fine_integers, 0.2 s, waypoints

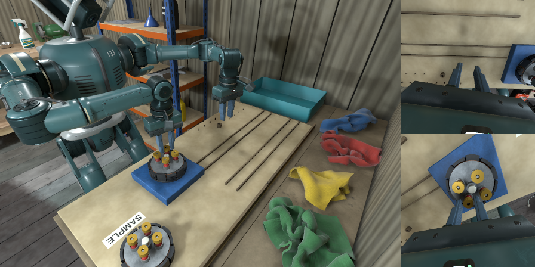R 449 7 121, 0 0 -100, -27 -96 0, 28. L 523 247 163, 1 -1 -100, -20 -98 1, 28. Base. Camera 917 -359 567, -54 63 -56, 76 65 -1
44921,686,12111,-31113,4296,47,2762,52253,24714,16346,31195,-3140,93,2789,0,0,0

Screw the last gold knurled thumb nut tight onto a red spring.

44868,616,12173,-31133,-4324,32,0,52201,24740,16330,31177,-3180,61,2790,44,29,1
